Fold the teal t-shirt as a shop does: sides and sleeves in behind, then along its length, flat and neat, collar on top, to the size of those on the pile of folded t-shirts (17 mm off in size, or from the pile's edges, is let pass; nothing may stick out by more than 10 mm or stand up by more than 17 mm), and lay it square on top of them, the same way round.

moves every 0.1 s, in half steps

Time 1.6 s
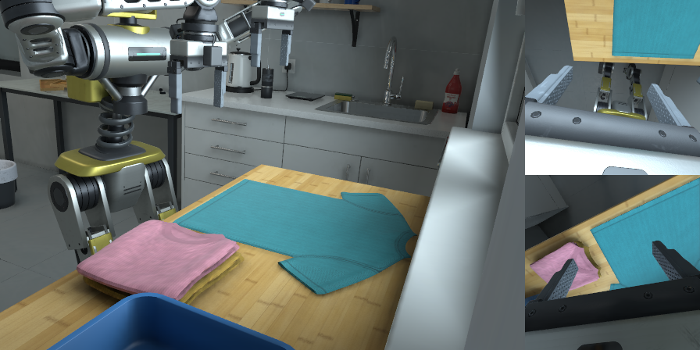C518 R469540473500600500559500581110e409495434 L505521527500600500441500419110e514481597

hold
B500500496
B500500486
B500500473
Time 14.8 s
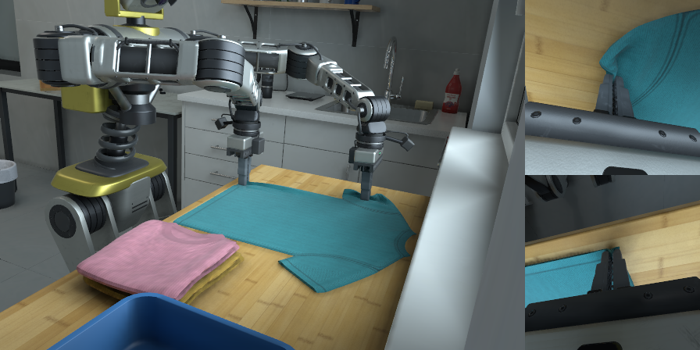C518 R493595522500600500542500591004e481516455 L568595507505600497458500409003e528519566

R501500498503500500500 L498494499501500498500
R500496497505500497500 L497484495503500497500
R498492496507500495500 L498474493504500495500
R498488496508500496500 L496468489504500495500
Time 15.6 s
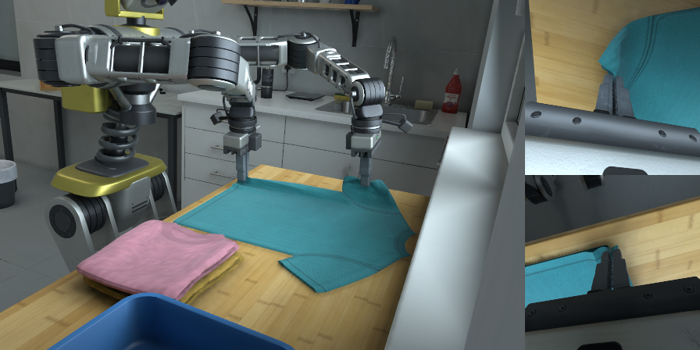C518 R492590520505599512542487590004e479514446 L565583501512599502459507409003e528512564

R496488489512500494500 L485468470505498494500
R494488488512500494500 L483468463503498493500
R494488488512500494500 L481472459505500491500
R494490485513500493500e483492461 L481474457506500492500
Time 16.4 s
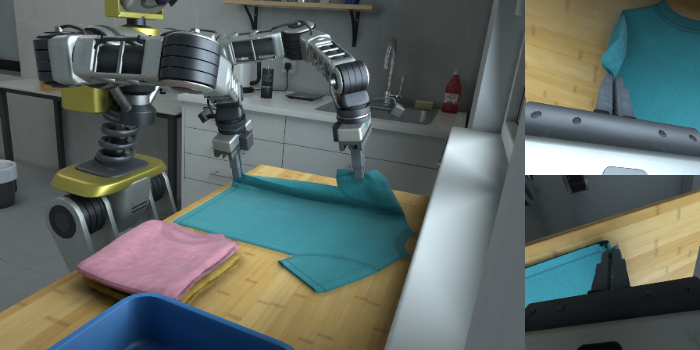C518 R489586514515594532540465585004e471514429 L556573482524596510463519409003e524505546

R491500482512500494500 L476502450505498491500
R493500487512500494500 L478506454503500493500
R496500492508500496500 L487506472504500495500
L496502492501500498500
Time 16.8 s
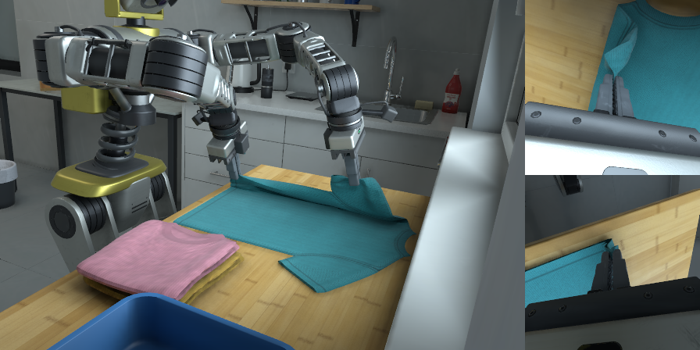C518 R488586511518591538538458582004e467516422 L552574474529595513465524410003e520506536

hold
hold
hold
hold
R500500500
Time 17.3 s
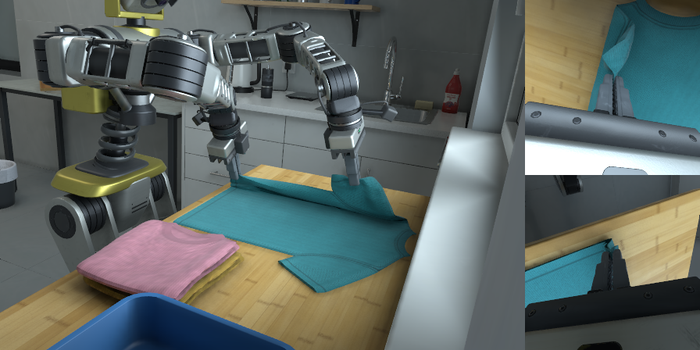C518 R488586511518591538538458582004e467516422 L552574474529595513464523409003e520506536

hold
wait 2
R498502493507500498500 L491508480503498497500
R494504488512500494500 L482516462505498494500
R491506485513500493500 L478522457505498491500
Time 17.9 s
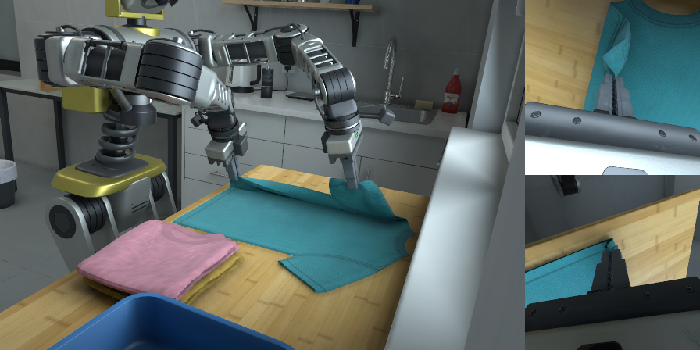C518 R487587510519589542537454580004e464518418 L550576470530594515466525409003e518508531

R494506488513500493500 L482524462505500491500
R496506492512500494500 L485528470505500491500
R495508491511500496500 L488528473503498493500
R496508492511500496500 L490528477503498493500
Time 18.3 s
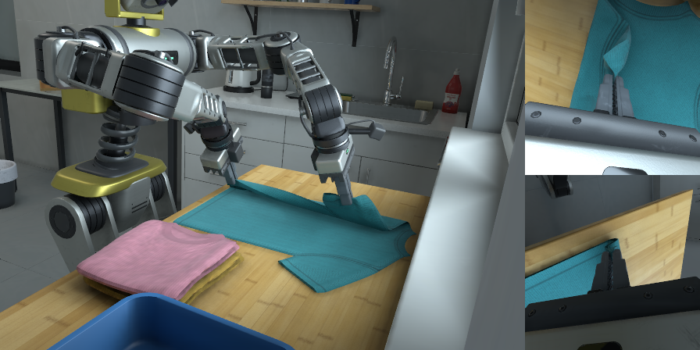C518 R486588507523584550535445576003e458522412 L547581463536592518468530410003e512513521

R497508495509500495500 L489528481503500493500
R497508495509500495500 L493528487504500495500
R498508496509500495500 L496526489504498495500
R500506497508500496500 L496522492502498494500
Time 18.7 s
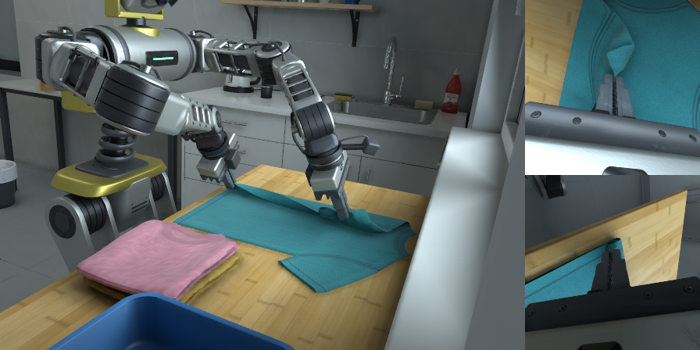C518 R486590506526579556533438572003e454526408 L545587460540589521470534411003e507518516

R498504499507500498500 L497518495502500494500
R500504500504500498500 L500510497
R500502500 L500504500
hold
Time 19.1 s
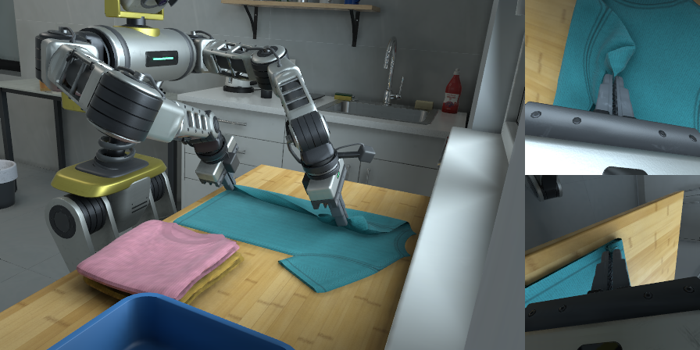C518 R485591506527577558532436570003e452528407 L545590459542588522471536411003e506520514

L500500500
hold
hold
hold
R502498504499500502500 L500500503499500502500
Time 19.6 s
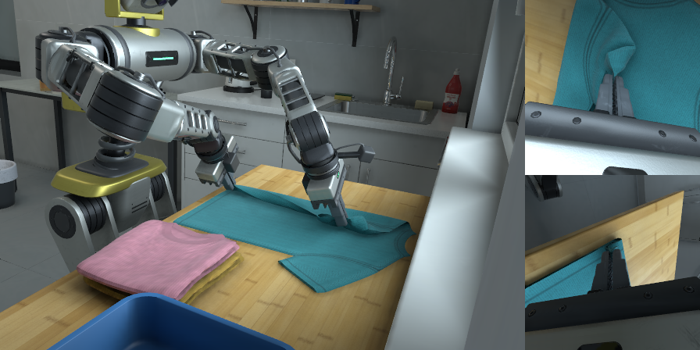C518 R485591506527577558532436570003e452528407 L545590459542588522471535411003e506520514

R503498505496500502500 L503500505
R504496508493500502500 L507498508497500503500
R504496508492500504500 L504498508
R504496508492500504500 L502498507500502503500
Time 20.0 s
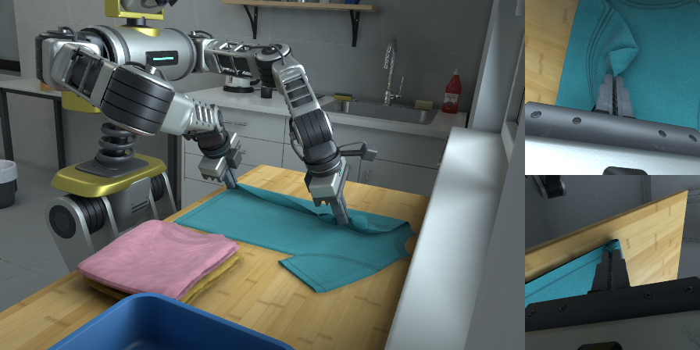C518 R486590508525581554534441573003e456526410 L546590461540589520470534411003e508519516

R504498508495500503500e519486515 L502498507500502503500
Re511488509 L502498504499500502500
hold
R500500500500500500500
hold
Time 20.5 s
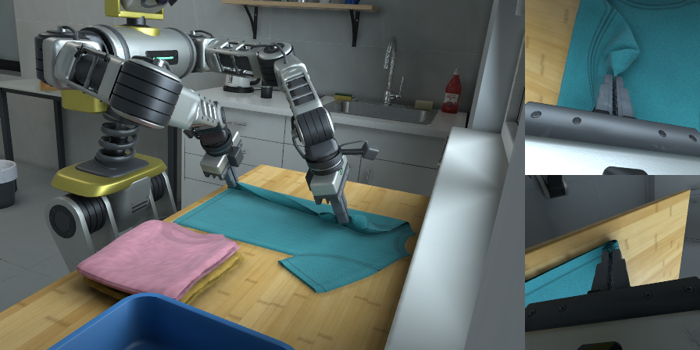C518 R487590508524582552535443574003e458524412 L546590461539590520469533411003e509519518

R499498502500500500526 L500500500500500500531
hold
R500500500497500500500
R501500498496500502500
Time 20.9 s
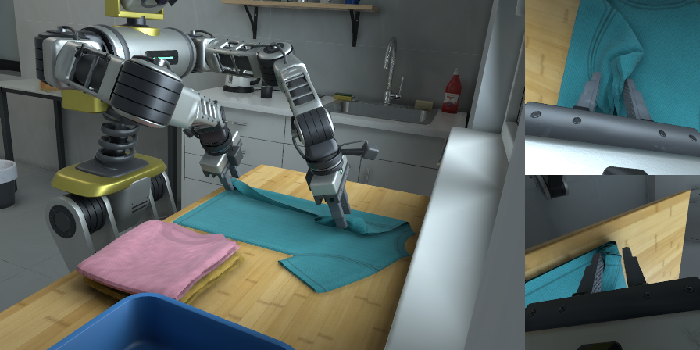C518 R486590509524582551535443575029e459524413 L546590461539590519469533411034e509519518

R501498498495500503500 L498498499499500502500
R500498497492500504500
R498500496489500504500 L498500496496502502500
R495502493487500507500 L496502489492504504500
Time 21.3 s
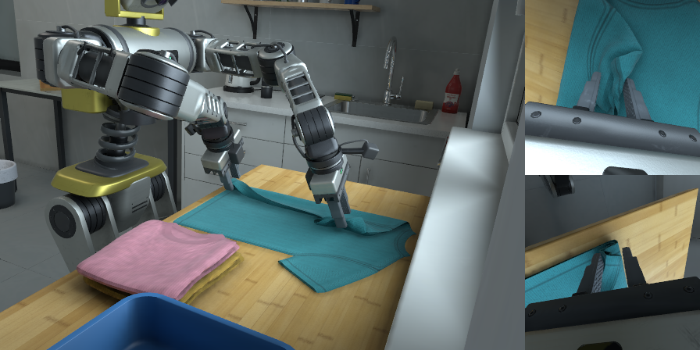C518 R486589508522586546536449578029e461521415 L546589461538591518469531410034e510518518

R493502487481500511500 L491502482488504506500
R489502478476500511500 L486502473482506509500
R488502473473500512500 L482502468480506512500
R487502472476500511500 L482502465480506512500
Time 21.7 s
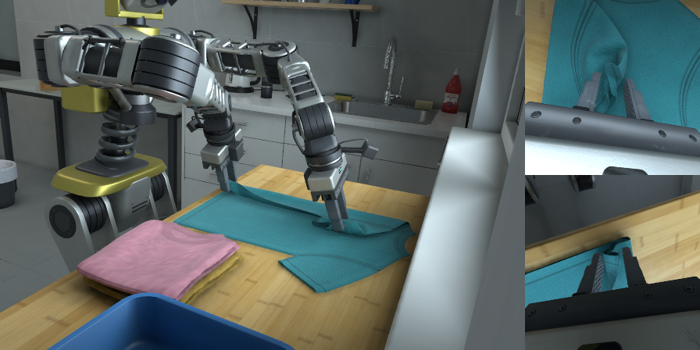C518 R484590504515594531540466585029e465515419 L543590455533594505464518409034e512518521

R487500472478500511500 L480502464481508511500
R487500469482500509500 L479500462482506509500
R488500470487500507500 L479498462484504507500
R488498467488500506500 L479496465485504506500
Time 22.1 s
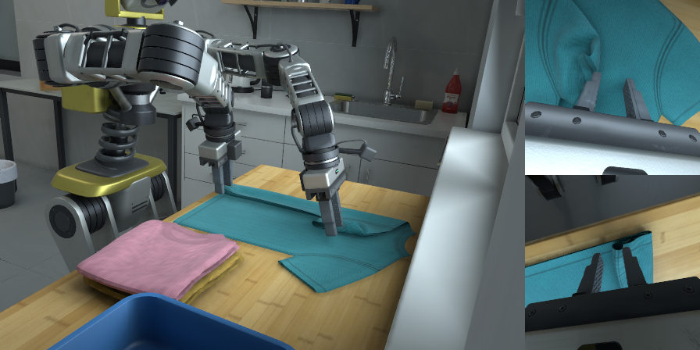C518 R482590497508598518542481589029e466511421 L539590447526596491459503409034e512519521

R486498463489500504500 L481494469488504506500
R484490459492500504500 L481488479493502505500
R485480452493500502500 L477480487496502505500
R483466445495500503500e456466462 L473466496496502505500
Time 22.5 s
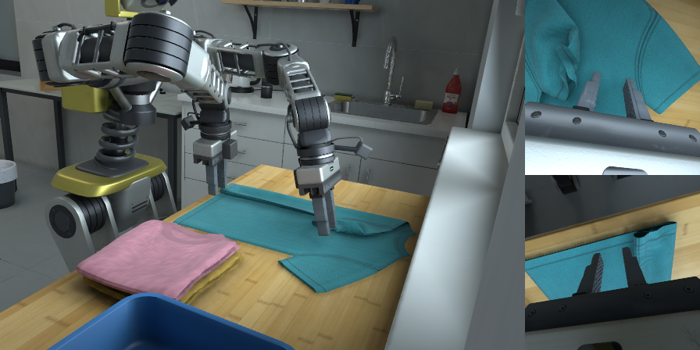C518 R478587488505599511542488590029e461507416 L534587442522596484457495410034e512518520

R482456442495500503500e447462460 L472456503
R483454445496500502500e443464462 L472454506500500503500
R485458452e445474466 L474460507502500504500
R491474470e465490480 L486476504500500503500
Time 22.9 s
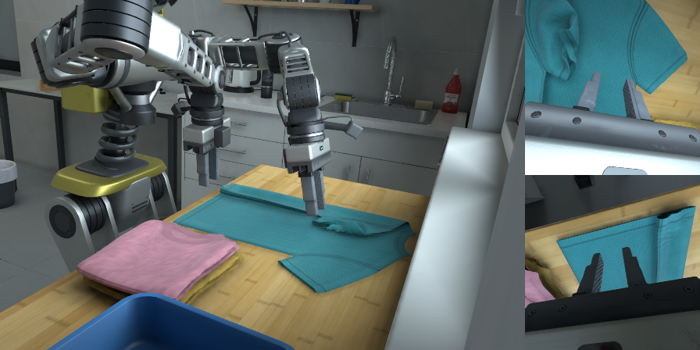C518 R475578476504600508542491590029e448500407 L528577443520597484457494410034e513512523

R498492490499500502500 L496492502
hold
hold
R496496492 L516502518503500500466
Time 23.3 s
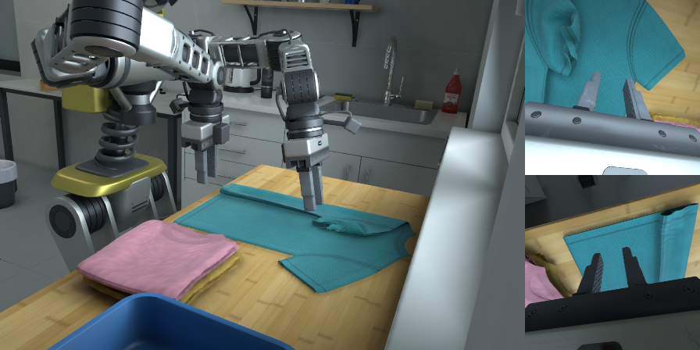C518 R474577475503600508542491590029e447500406 L527576443519597484457493410034e513511523

R492492481497500500500 L534502538504500498500
R492490475 L543504545504498498500
R492490475497500500500 L543506545504498498500
R491490473496500502500 L542508547504500498500
